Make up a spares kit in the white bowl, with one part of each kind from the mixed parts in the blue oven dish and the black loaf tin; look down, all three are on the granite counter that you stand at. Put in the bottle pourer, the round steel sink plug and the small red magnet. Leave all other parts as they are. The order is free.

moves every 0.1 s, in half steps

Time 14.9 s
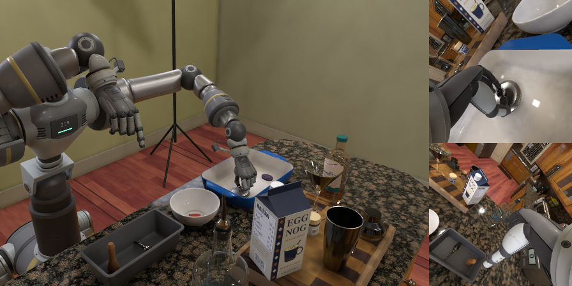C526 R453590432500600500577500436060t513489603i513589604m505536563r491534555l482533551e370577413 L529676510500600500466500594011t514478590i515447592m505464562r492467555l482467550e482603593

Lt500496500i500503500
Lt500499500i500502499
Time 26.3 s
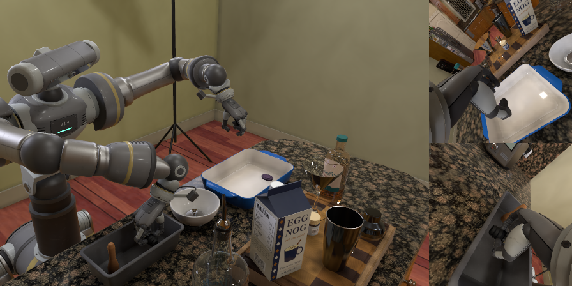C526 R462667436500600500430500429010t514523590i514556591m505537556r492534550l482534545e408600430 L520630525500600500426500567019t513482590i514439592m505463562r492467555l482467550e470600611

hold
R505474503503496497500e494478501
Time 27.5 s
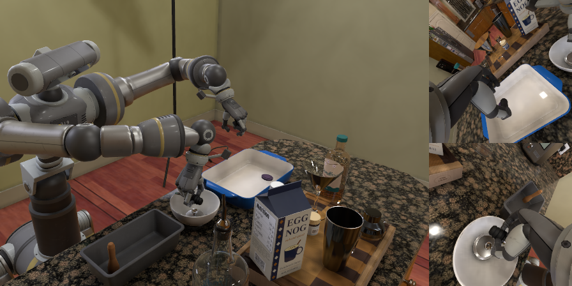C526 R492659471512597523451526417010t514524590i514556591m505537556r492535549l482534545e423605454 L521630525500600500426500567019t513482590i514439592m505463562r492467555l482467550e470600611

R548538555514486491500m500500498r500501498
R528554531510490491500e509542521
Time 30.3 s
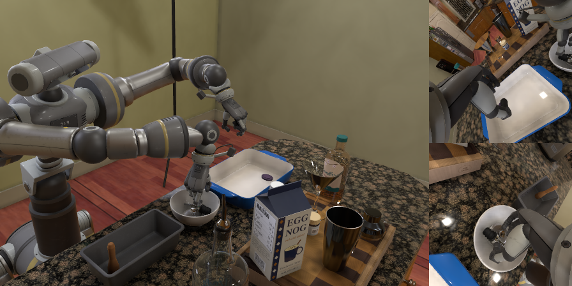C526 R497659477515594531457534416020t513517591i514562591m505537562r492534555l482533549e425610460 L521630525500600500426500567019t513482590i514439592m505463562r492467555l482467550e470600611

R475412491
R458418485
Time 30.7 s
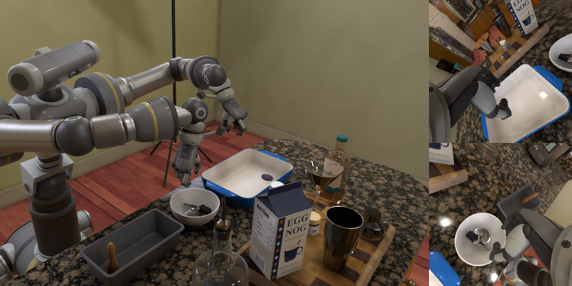C526 R487642474516594531458534416020t513517591i514562591m505537562r492534555l482533550e420599449 L521630525500600500426500567019t513482590i514439592m505463562r492467555l482467550e470600611

R460460487e473462465
R480480494
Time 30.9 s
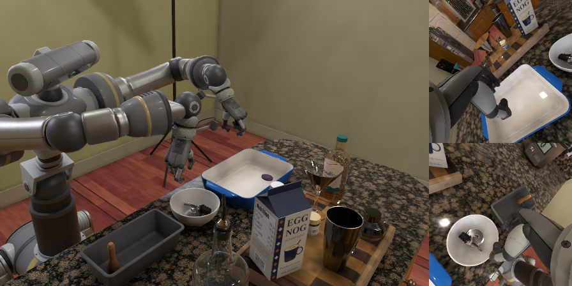C526 R483638473516594531458534416020t513517591i514562591m505537562r492534555l482533550e416594445 L520630525500600500426500567019t513482590i514439592m505463562r492467555l482467550e470600611

R494494499500498500500
hold
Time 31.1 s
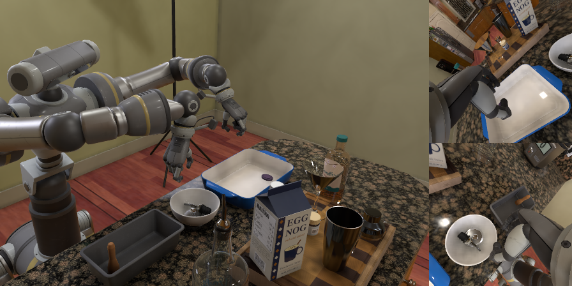C526 R483638473515594531458534416020t513517591i514562591m505537562r492534555l482533550e416594445 L520630525500600500426500567019t513482590i514439592m505463562r492467555l482467550e470600611

hold
hold
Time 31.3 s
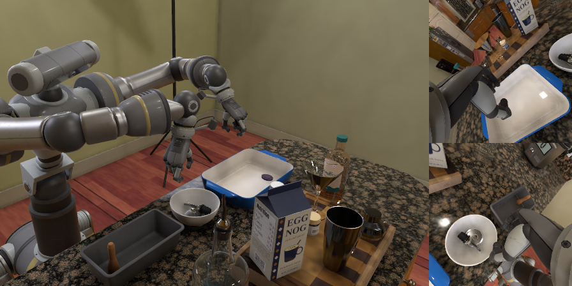C526 R483638473515594531458534416020t513517591i514562591m505537562r492534555l482533550e416594444 L521630525500600500426500567019t513482590i514439592m505463562r492467555l482467550e470600611

hold
hold
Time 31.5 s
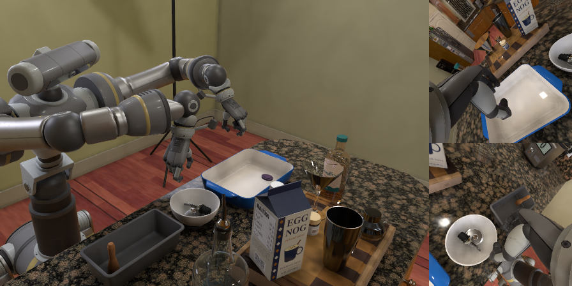C526 R483638473515594531458534416020t513517591i514562591m505537562r492534555l482533550e416594444 L520630525500600500426500567019t513482590i514439592m505463562r492467555l482467550e470600611

hold
hold
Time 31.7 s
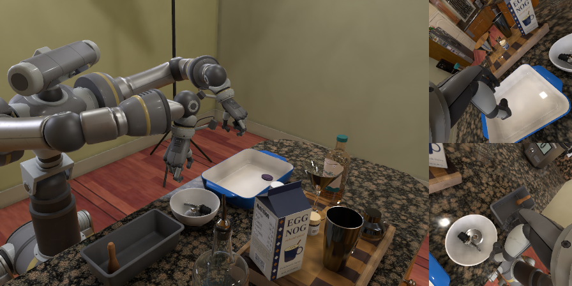C526 R483638473515594531458534416020t513517591i514562591m505537562r492534555l482533550e416594445 L521630525500600500426500567019t513482590i514439592m505463562r492467555l482467550e470600611

hold
hold
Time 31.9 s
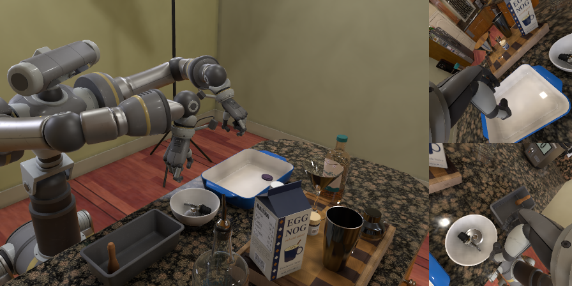C526 R483638473515594531458534416020t513517591i514562591m505537562r492534555l482533550e416594445 L520630525500600500426500567019t513482590i514439592m505463562r492467555l482467550e470600611

done
